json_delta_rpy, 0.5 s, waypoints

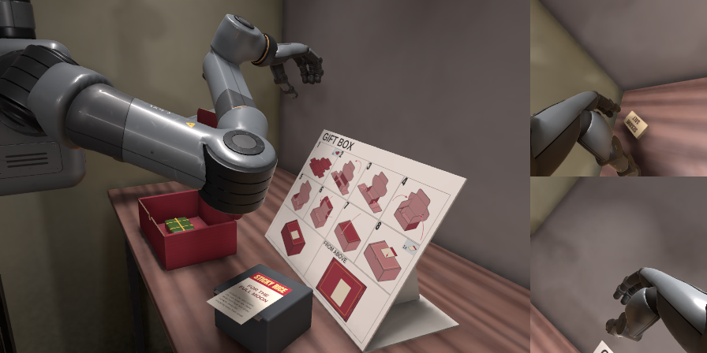R 606 -72 369, 58 12 -81, 79 17 59, 37, tips 17 20 124, 26 73 125, 6 74 124, -15 74 121. L 686 363 102, 0 1 -100, -77 -64 -1, 95, tips 17 9 123, 29 -101 125, 6 -103 125, -18 -103 121. Base. Camera 93 -848 429, 46 84 -29, 88 -47 2

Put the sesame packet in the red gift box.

{"right": {"position": {"x": 0.0, "y": -0.1, "z": -0.1}, "thumb": {"thumb_x": -0.1, "thumb_y": 0.0, "thumb_z": 0.3}, "index": {"index_x": -0.2, "index_y": 0.0, "index_z": 0.1}, "middle": {"middle_x": 0.0, "middle_y": 0.2, "middle_z": 0.5}, "ring": {"ring_x": -0.4, "ring_y": -0.2, "ring_z": 0.0}}, "left": {"position": {"x": 25.1, "y": 19.2, "z": -27.7}, "rotation": {"roll": 0.9, "pitch": -0.5, "yaw": 13.6}, "thumb": {"thumb_x": 0.2, "thumb_y": -0.1, "thumb_z": -0.4}, "index": {"index_x": -0.3, "index_y": -1.7, "index_z": 0.2}, "middle": {"middle_x": 0.0, "middle_y": 0.3, "middle_z": -0.1}, "ring": {"ring_x": -0.2, "ring_y": 0.4, "ring_z": 0.0}}, "base": {"forward": -0.2, "left": 0.0, "turn_left": 0.0}}
